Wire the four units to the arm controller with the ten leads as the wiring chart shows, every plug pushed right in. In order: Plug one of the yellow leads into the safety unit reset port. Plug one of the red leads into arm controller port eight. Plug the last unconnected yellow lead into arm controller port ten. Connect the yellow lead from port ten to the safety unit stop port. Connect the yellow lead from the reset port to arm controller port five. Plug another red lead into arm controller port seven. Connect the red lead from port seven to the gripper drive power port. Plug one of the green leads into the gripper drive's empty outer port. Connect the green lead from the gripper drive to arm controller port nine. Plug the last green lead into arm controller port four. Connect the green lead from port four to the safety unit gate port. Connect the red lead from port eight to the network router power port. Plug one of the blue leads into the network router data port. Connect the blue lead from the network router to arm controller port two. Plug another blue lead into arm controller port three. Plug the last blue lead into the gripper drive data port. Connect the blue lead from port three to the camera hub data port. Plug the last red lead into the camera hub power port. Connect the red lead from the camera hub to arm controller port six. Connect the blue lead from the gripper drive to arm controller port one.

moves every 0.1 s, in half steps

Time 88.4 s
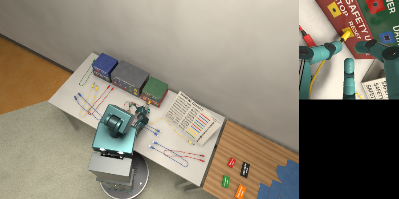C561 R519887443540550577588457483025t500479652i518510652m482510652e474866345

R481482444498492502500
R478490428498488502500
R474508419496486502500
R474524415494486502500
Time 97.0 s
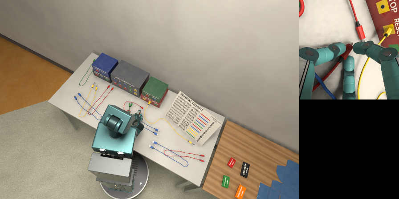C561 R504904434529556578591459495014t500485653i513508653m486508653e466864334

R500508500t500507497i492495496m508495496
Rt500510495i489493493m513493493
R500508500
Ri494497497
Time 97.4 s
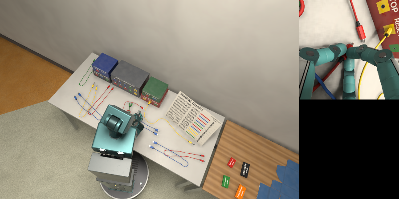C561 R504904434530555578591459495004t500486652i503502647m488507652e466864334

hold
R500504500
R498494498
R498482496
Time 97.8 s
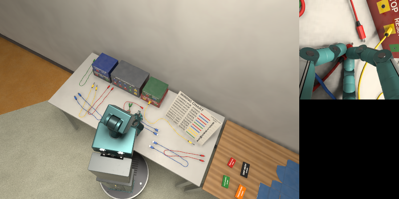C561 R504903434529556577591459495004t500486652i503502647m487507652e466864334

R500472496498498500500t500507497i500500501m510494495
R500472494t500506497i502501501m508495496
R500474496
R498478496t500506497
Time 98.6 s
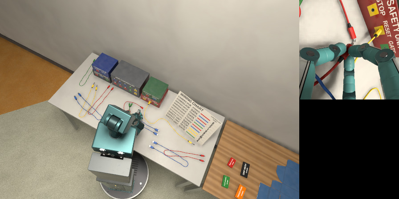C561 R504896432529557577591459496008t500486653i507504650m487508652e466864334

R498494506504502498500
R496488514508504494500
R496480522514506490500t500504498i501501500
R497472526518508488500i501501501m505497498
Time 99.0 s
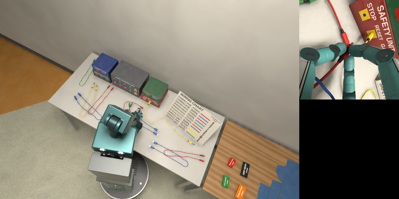C561 R504893436534549580588455490009t500486653i508504650m487508652e466864332

R497468528518510486500t500503498
R499466528518510484500
R499462528518508482500
R497458528518508482500t500504498i500500499
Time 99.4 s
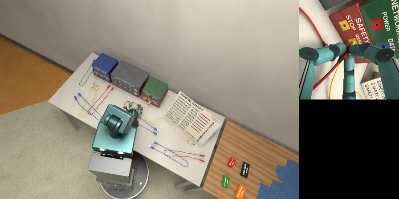C561 R504884442545534583581446477010t500485652i508505651m487507653e467864330

R495452528518508482500i499500499
R495450524518506482500m505497497
R492446522518506482500
R490444520518506480500
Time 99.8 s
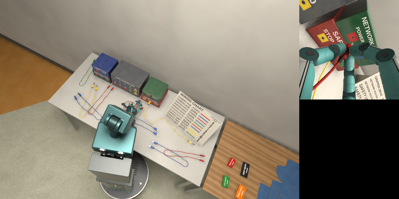C561 R502873448553516583571439466009t500485652i508505650m487507652e470864330

R490440516518506480500
R490434512516508482500
R488430510516508482500
R486430506516508482500
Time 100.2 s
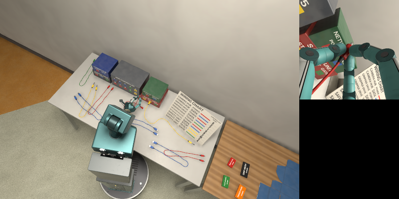C561 R500858450559498581560434454009t500485652i508505650m487507652e473864332

R486430502516508482500
R486428500516508482500
R486428496516508482500
R484426494516508484500
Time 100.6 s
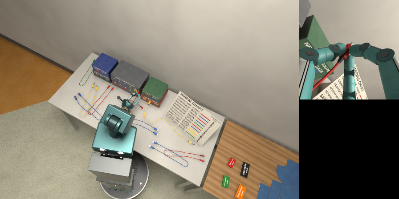C561 R497841450562480576548433443009t500485652i508505650m487507652e475865334

R484428494514508484500
R482430492514508484500
R482430492514510486500
R480430492514510488500
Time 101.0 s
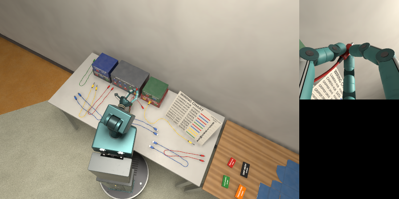C561 R494827448564468570538434435009t500485652i508505650m487507652e475865339

R478430490514510488500
R478430488514512488500
R478430488512512488500
R476430489512512488500
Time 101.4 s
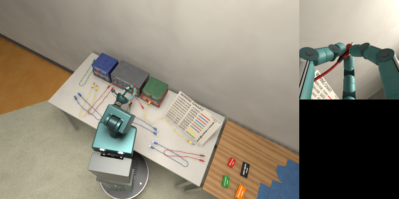C561 R488810445566454560524438425009t500485652i508505650m487507652e473866347

R474432487512512488500
R474432487512512490500t500505498i499499500m506496498
R474432487510510492500t500506498i498499499m507496497
R472432485510510492500t500507497i497498498m508495496
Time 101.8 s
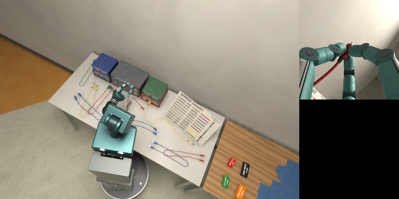C561 R482795442567445550514443419008t500485652i507504650m487507652e468865357

R472432483510512492500t500506497i498499499m507496496
R472432483510512492500t500504498i501501501m504497498
R474432483508510494500m504497498
R476432483508510494500m504497498
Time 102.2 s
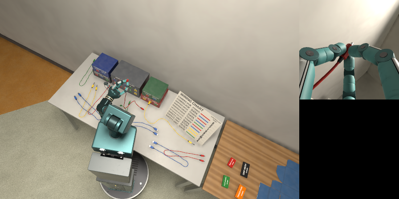C561 R476780437568439541504448415008t500485652i507504650m487507652e460862367

R476434483508510494500
R478438484506510494500
R486450486504508496500
R492464490
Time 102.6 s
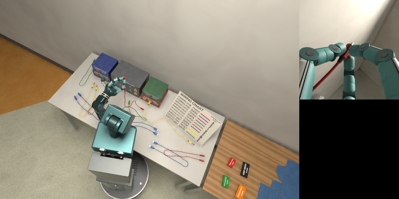C561 R472768434568435534497451413008t500485652i507504650m487507652e451857376

R496480494502502498500
hold
hold
hold
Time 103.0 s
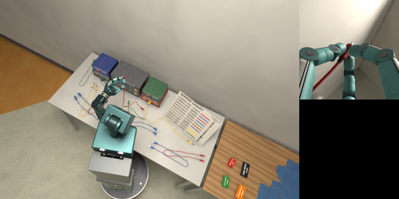C561 R472766434567434533496452413008t500485652i507504650m487507652e449855377

hold
hold
hold
hold
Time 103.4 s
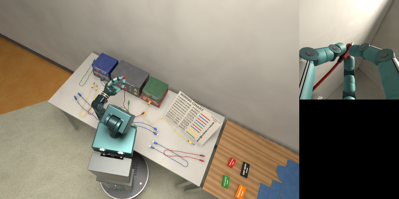C561 R472766434567434533496452413008t500485652i507504650m487507652e449856377

hold
hold
hold
hold
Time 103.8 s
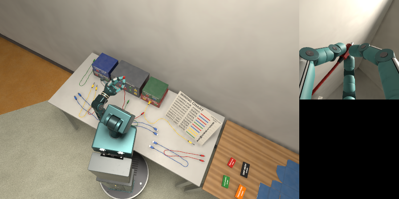C561 R472766434567434533496452413008t500485652i507504650m487507652e449856377

hold
hold
hold
hold
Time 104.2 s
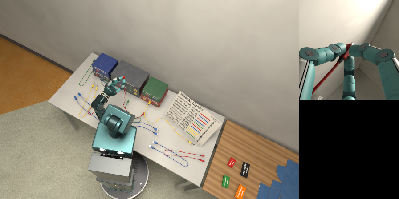C561 R472766434567434533496452413008t500485652i507504650m487507652e449856377

hold
hold
hold
hold
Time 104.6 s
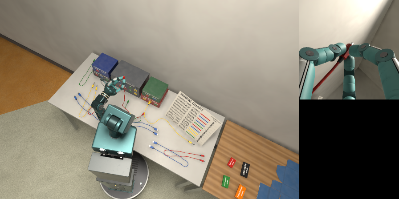C561 R472766434567434533496452413008t500485652i507504650m487507652e449856377

hold
hold
hold
hold
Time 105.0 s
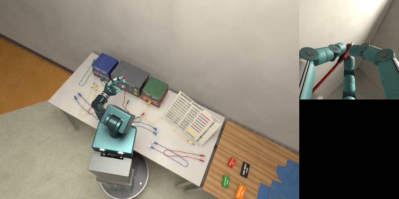C561 R472766434567434533496452413008t500485652i507504650m487507652e449856377

hold
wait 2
R494482496500504500500
R490462494502506500500
R490452490504506500500
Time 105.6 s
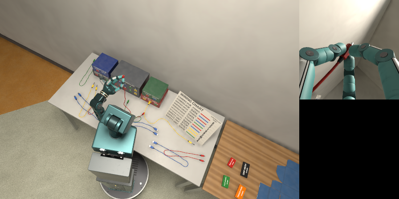C561 R471761433568434531493453412008t500485652i507504650m487507652e446853380

R490448488504506498500
R492444488502506498500
R496444488502504498500m504496497
R498442490504504498500m504496497
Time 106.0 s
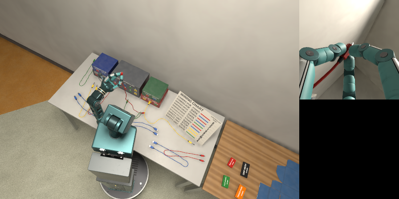C561 R469749430569432527490454412008t500485652i507504650m487507652e438845387

R500442490504504498500m504496497
R500444492504502500500m504496498
R502444494504500500500
R504442496506500500500
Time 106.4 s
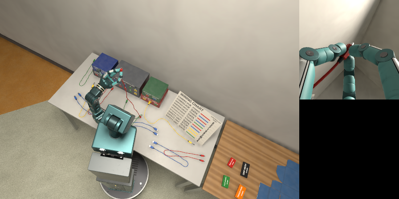C561 R469736428569431524488457410009t500485652i507504650m487508652e431835395

R504442498506502502500m505496498
R504442500504500504500
R504442502504500504500m505496498
R506442504504500506500m504496497
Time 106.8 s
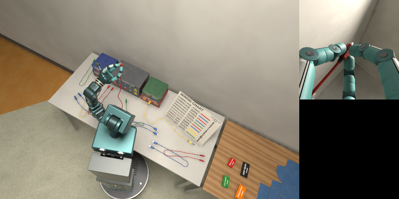C561 R470724428571433521489460409009t500485652i507504650m487507652e426823402

R506444504504500508500m504496497
R504452502504502508500m504496497
R502462500504504508500m504496498
R500478500m504496498
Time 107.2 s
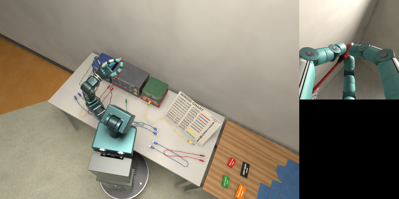C561 R471715429575437518490462408009t500485652i507504650m487507652e422810407

Rm504496498
Rm505496498
R502500500m505496498
Rm505496498
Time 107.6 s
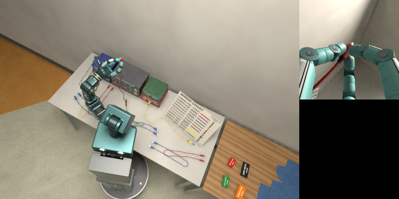C561 R471714429575437517490462408009t500485652i507504650m487507652e422809407

Rm504496497
Rm504496497
Rm504496497
Rm504496498
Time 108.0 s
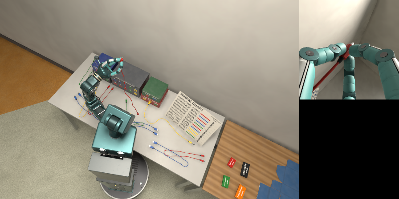C561 R471714429575437517490462408009t500485652i507504650m487507652e422809407

Rm504496498
Rm504496498
Rm505496498
Rm505496498
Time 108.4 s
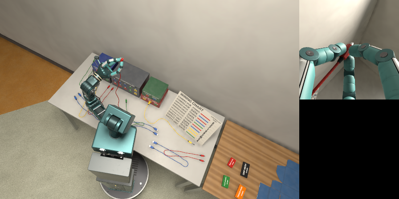C561 R471714429575437517490462408009t500486652i507504650m487508652e422809407

Rm504496498
Rm504496498
Rm504496497
Rm504496497
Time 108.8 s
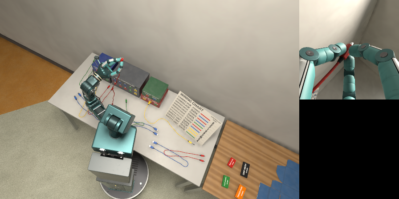C561 R471714429575437517490462408009t500485652i507504650m487507652e422810407

Rm504496498
Rm504496498
Rm504496498
Rm505496498
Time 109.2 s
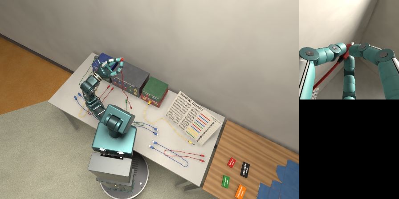C561 R471714429575437517490462408009t500486652i507504650m487508652e422809407

Rm505496498
Rm505496498
Rm504496497
Rm504496497
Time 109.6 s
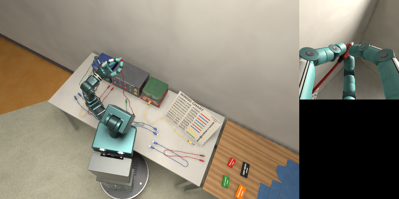C561 R471714429575437517490462408008t500485652i507504650m487507652e422809407

Rm504496497
Rm504496498
Rm504496498
Rm504496498
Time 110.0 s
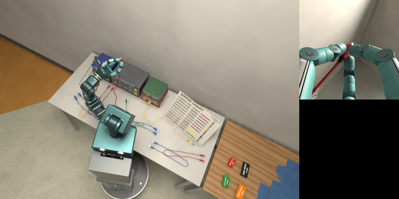C561 R471714429575437517490462408009t500486652i507504650m487508652e422809407

Rm505496498
Rm505496498
Rm505496498
Rm504496497
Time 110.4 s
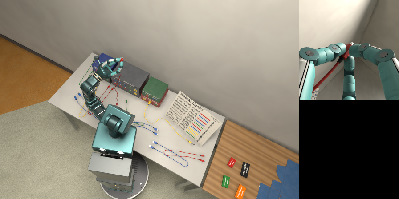C561 R471714429575437517490462408009t500485652i507504650m487507652e422809407

Rm504496497
Rm504496497
Rm504496498
Rm504496498
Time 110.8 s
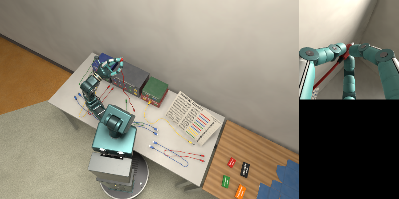C561 R471714429575437517490462408009t500486652i507504650m487508652e422809407

Rm504496498
Rm505496498
Rm505496498
Rm505496498
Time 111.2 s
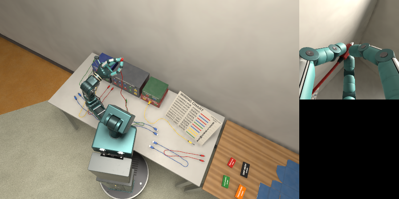C561 R471714429575437517490462408009t500486652i507504650m487508652e422809407

Rm504496497
Rm504496497
Rm504496497
Rm504496498
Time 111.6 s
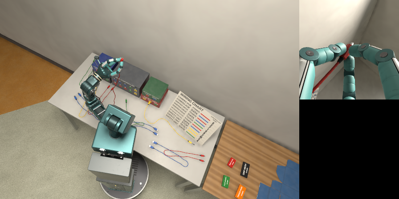C561 R471714429575437517490462408009t500486652i507504650m487508652e422809407

Rm504496498
Rm504496498
Rm505496498
Rm505496498
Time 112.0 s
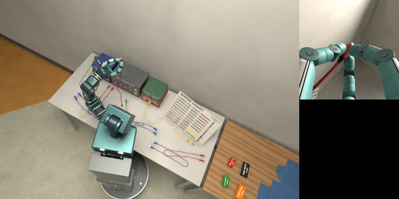C561 R471714429575437517490462408009t500486652i507504650m487508652e422809407

Rm504496498
Rm504496497
Rm504496497
Rm504496498
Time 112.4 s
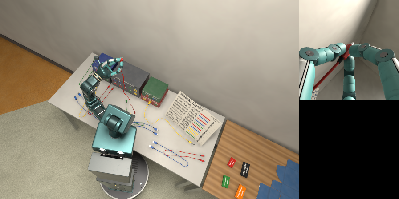C561 R471714429575437517490462408009t500486652i507504650m487508652e422809407

Rm504496498
Rm504496498
Rm505496498
Rm505496498
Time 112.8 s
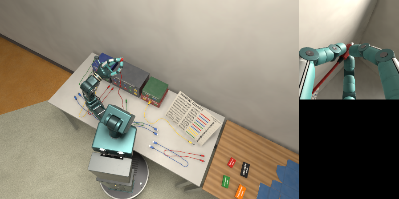C561 R471714429575437517490462408009t500486652i507504650m487508652e422809407

Rm505496498
Rm504496497
Rm504496497
Rm504496497
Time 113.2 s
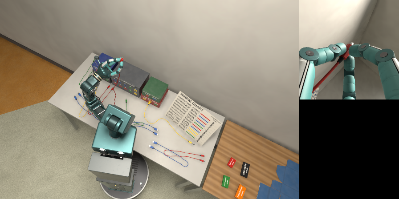C561 R471714429575437517490462408009t500486652i507504650m487508652e422809407

Rm504496498
Rm504496498
Rm504496498
Rm505496498
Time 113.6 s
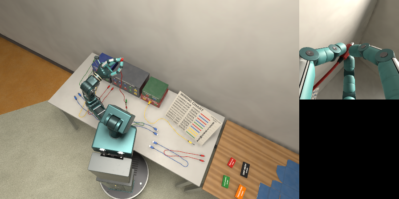C561 R471714429575437517490462408009t500486652i507504650m487508652e422809407

Rm505496498
Rm505496498
Rm504496497
Rm504496497
